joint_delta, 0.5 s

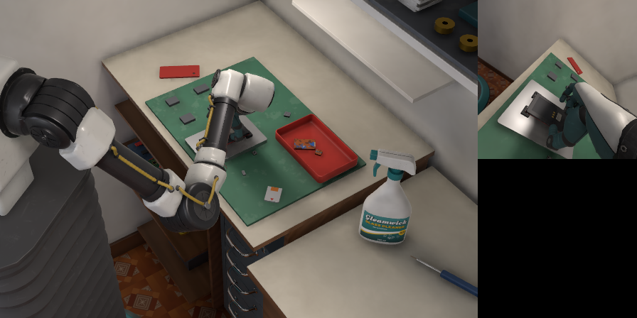R joints 10 36 103 64 -83 -43, 444 -318 937, 0 0 -100, 59 81 0, 33, tips 15 14 109, 15 80 110, 6 44 74, -9 40 66, -21 39 60. Torso joints 442. Base. Camera -716 -800 2172, 64 25 -73, 35 -94 -1

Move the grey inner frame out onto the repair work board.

R494486482488511480501t500500500i500501501m500500500r500500500l500500500 B500500500
